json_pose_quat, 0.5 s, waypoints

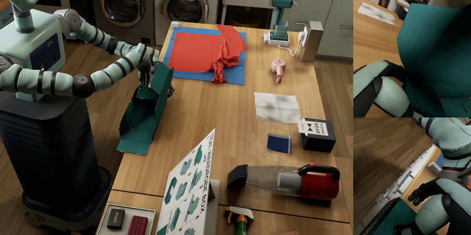R 450 169 977, 2 -31 -95, -11 95 -31, 48, tips 13 9 104, 18 69 105, 4 70 105. L 533 179 961, 7 -93 -36, -95 -17 26, 69, tips 13 2 104, 18 -79 106, 3 -79 105. Base. Camera 1010 -1021 1966, -23 70 -67, 94 33 2
{"right": {"position": [0.450, 0.169, 0.977], "rotation": [0.002, -0.058, 0.986, -0.155], "gripper": 0.048, "thumb": [0.013, 0.009, 0.104], "index": [0.018, 0.069, 0.105], "middle": [0.004, 0.070, 0.105]}, "left": {"position": [0.533, 0.179, 0.961], "rotation": [0.439, 0.677, -0.471, 0.358], "gripper": 0.069, "thumb": [0.013, 0.002, 0.104], "index": [0.018, -0.079, 0.106], "middle": [0.003, -0.079, 0.105]}, "base": [0.000, 0.000, 0.000]}

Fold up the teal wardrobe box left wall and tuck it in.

{"right": {"position": [0.452, 0.163, 0.948], "rotation": [0.001, -0.066, 0.995, -0.075], "gripper": 0.013, "thumb": [0.014, 0.034, 0.100], "index": [0.018, 0.052, 0.103], "middle": [0.004, 0.061, 0.104]}, "left": {"position": [0.534, 0.180, 0.961], "rotation": [0.470, 0.668, -0.471, 0.332], "gripper": 0.064, "thumb": [0.008, -0.002, 0.104], "index": [0.017, -0.080, 0.106], "middle": [0.003, -0.080, 0.105]}}
